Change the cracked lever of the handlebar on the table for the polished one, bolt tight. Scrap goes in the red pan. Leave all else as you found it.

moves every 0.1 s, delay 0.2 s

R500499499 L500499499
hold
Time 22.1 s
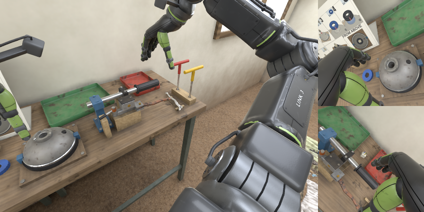C537 R494543369499600500424500565096t515488623i521606624m504606625r487607622l472604602e575532332 L413560313500600499577499436096t515512623i521394624m504394625r487393622l472396602e394529232 E449538

Ri501500500r500489501l500498501
Ri502500500m501500500r500458494l502476507
Rm502500500r502437467l506446496
Rm502500500r503451448l507440468
Ri501500500r502479458l505463455
Rl501490466
hold
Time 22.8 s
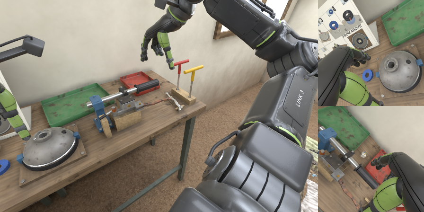C537 R494543369500600500424500565096t515488623i523606624m506606625r490540579l478540585e575532332 L413560313500600499577499436096t515512623i521394624m504394625r487393622l472396602e394529232 E449538

Rr500500498l500502495
Rr500500498l500501497 Lm500502500
Rr500500498l501500498 Li498500500m500519499r500511501l500502501
Rr500500498 Li496500500m500544485r500542494l502524507
Li495500500m501554462r502563467l506554496
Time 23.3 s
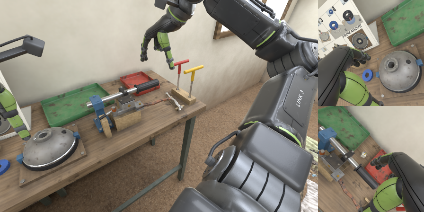C537 R494543369500600500424500565096t515488623i524605624m506606625r490539568l478539560e575532332 L413560313500600499577499436096t515512623i521394624m504400625r488396622l472396603e394529232 E449538

Lm502539457r503549448l507560468
Rr500501499 Li498500500m502516470r502521458l505537455
Lm501504488l501510466
Lm500501494
Lm500500496r500500498l500498495
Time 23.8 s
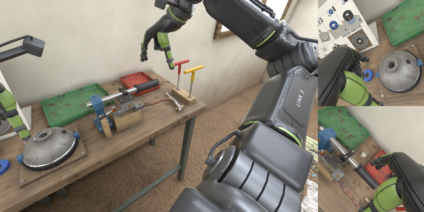C537 R494543369500600500424500565096t515488623i524605624m506606625r490540567l479539560e575532332 L413560313500600499577499436072t515512623i515395624m506456578r490460571l479462566e394529232 E449538

R500497498 L500497499r500500498l500499497
R500492498e500494500 L500493498r500500498l501500498e500493501
R500485499e500487501 L500486498r500500498e500486500
R499479499e500482501 L499480499e500480501
R499476499e500478500 L500476499e501477501
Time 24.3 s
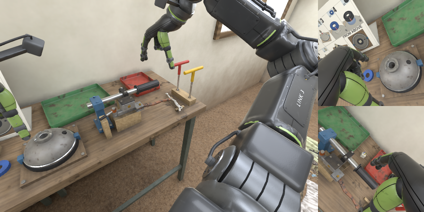C537 R494543368500600500424500565096t515488623i524605624m506606625r490540567l479539560e575532332 L413560313500600499577499436072t515512623i515394624m506456575r490461568l479461560e394529232 E449538

R500471499e500473498 L500471499r500499499e502475501
R500473498e500476499 L500473499e502477501
R500477498e500480500 L500477498e501479501
R500479499e500481501 L500479498e501480501
R500477499e500480500 L500478499e501479501
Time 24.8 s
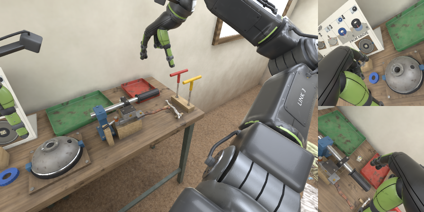C537 R494541368500600500424500565096t515488623i524605624m506606625r490540567l479539560e575531332 L413559313500600499577499436072t515512623i515394624m506456575r490460567l479461560e394528232 E449538

R500477498e500480500 L500478499e501479501
R500480498e500483501 L500481498e500480501
R500479499e500482501 L500480498e500480501
R500477499e500480500 L500478499e501479501
R500479498e500481500 L500479499e501480501
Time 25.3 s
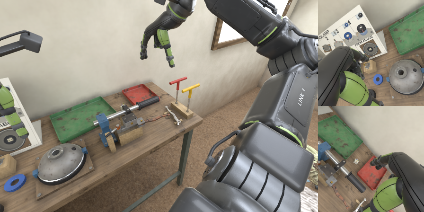C537 R494541369500600500424500565096t515488623i524605624m506606625r490540567l479539560e575531332 L413559313500600499577499436072t515512623i515394624m506456575r490460567l479461560e394528232 E449538

R500480498e501482501 L500480498e500481501
R500480498e501482501 L500480498e500480501
R500481498e501484502 L500482498e500480501
R500487498e501490502 L501488498e500485501
L501494499
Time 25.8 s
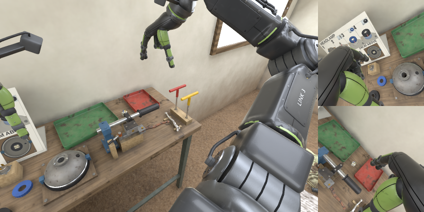C537 R494542368500600500424500565096t515488623i524605624m506606625r490540567l479539560e575531332 L413560313500600499577499436072t515512623i515394624m506456575r490460567l479461560e394529232 E449538

L500498499
hold
hold
hold
hold
B501495497
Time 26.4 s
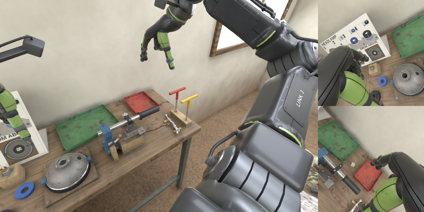C537 R494543368500600500424500565096t515488623i524605624m506606625r490540567l479539560e576532332 L413560313500600499577499436072t515512623i515394624m506456575r490460567l479461560e394529232 E449538

B502487493
B504478488
B505469483
B506461478
R503500502 B507455475
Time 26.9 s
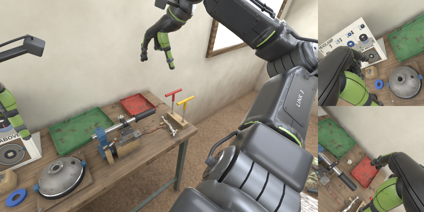C537 R494543369500600500424500565096t515488623i524605624m506606625r490540567l479539560e574532332 L413560314501600499577499436072t515512623i515394624m506456575r490460567l479461560e394529231 E449538

B508450473
B508446471
B508444469
B508445470
B507447471
